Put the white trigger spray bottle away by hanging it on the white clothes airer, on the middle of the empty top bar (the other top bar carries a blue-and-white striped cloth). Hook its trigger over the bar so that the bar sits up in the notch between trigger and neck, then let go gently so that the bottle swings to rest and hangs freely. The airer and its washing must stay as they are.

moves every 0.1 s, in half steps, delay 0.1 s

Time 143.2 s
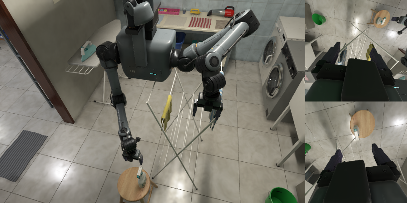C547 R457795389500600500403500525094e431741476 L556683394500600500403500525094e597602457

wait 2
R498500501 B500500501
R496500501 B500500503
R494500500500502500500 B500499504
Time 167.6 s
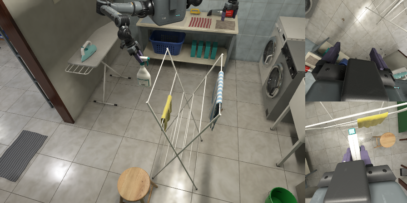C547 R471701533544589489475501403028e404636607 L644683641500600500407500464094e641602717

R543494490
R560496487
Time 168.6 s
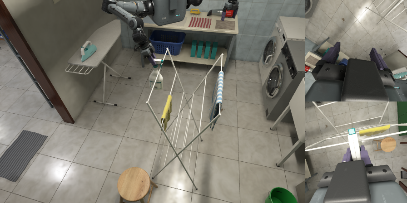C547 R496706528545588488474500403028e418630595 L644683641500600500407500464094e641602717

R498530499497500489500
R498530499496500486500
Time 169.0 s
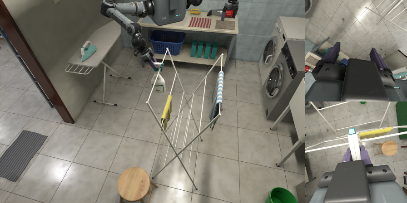C547 R496713528553583486474500403028e413637596 L644683642500600500407500464094e641602717

R498518499497500489500
R501510498
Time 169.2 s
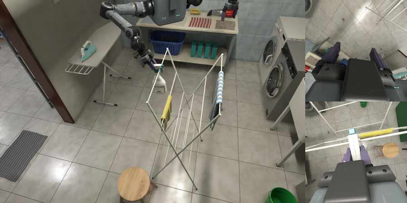C547 R496716528557581485475500403028e411639597 L644683641500600500407500464094e641602717

R500506500499500496500
hold
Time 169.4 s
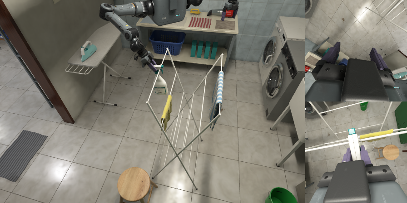C547 R496717528558580485475500403028e411640597 L644683641500600500407500464094e641602717

hold
hold
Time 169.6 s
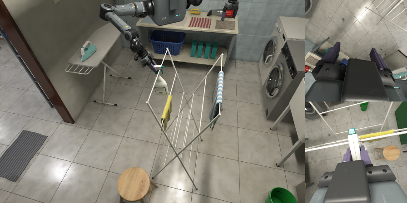C547 R496717528558580485475500403028e411640597 L644683641500600500407500464094e641602717

R498500499500500500538
hold
hold
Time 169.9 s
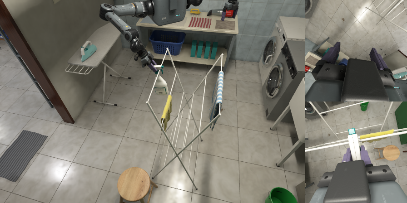C547 R496717528558580485475500403028e411640597 L644683641500600500407500464094e641602717

hold
hold
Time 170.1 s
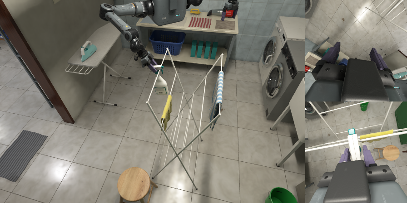C547 R496717528558580485475500403063e411640597 L644683641500600500407500464094e641602717

hold
hold
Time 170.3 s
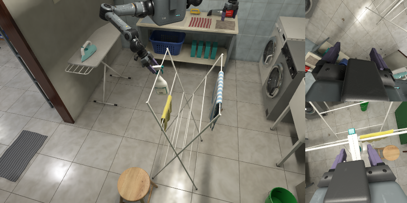C547 R496717528558580485475500403066e411640597 L644683641500600500407500464094e641602717

hold
hold
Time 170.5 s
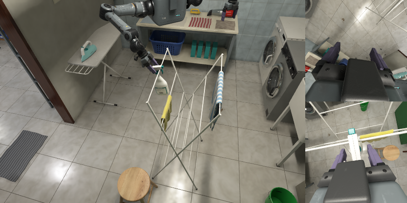C547 R496717528558580485475500403066e411640597 L644683641500600500407500464094e641602717

hold
R489488503
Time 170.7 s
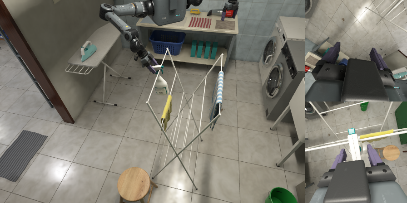C547 R496717528558580485475500403066e411640597 L644683641500600500407500464094e641602717

R477474506
R461460511
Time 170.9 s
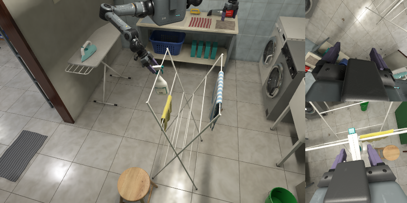C547 R494715528558580485475500403066e409640599 L644683641500600500407500464094e641602717

R450450514
R443450516
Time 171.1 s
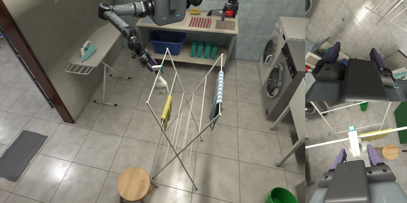C547 R490711529558580484475500403066e405641603 L644683641500600500407500464094e641602717

R440452518
R438454517
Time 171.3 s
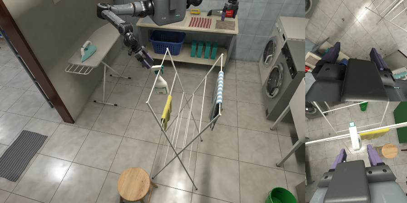C547 R482704532558580484475500403066e401643608 L644683641500600500407500464094e641602717

R441456516e475526528
R450464514502500501500
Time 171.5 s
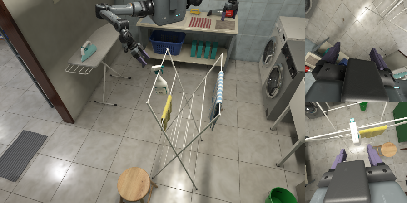C547 R475699533558580484475499403066e398646611 L644683641500600500407500464094e641602717

R461472511
R477482506
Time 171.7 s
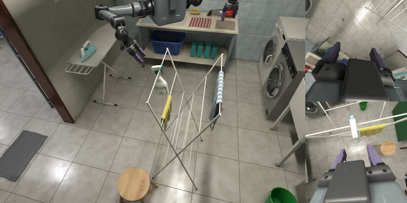C547 R471696535558580485474500403066e397648613 L644683641500600500407500464094e641602717

hold
hold
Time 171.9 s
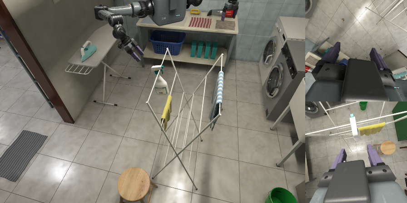C547 R470695535558580485475500403066e396648613 L644683641500600500407500464094e641602717

hold
hold
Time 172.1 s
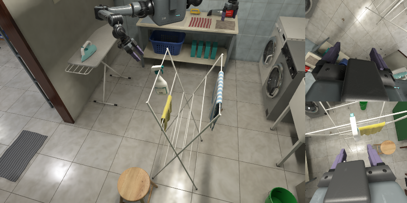C547 R470695535558580485475500403066e397648613 L644683641500600500407500464094e641602717

hold
hold
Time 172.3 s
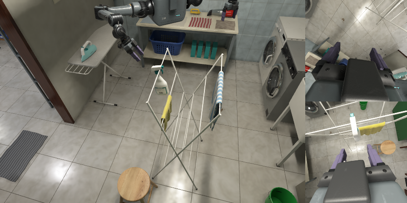C547 R470695535558580485475500403066e397648613 L644683641500600500407500464094e641602717

hold
hold
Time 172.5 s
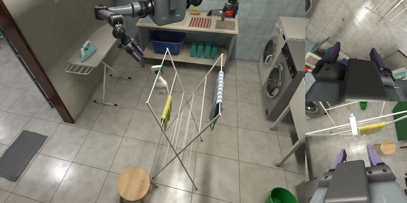C547 R470695535558580485475500403066e397648613 L644683641500600500407500464094e641602717

hold
hold
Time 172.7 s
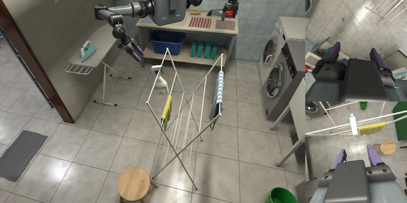C547 R470695535558580485475500403066e397648613 L644683641500600500407500464094e641602717

done
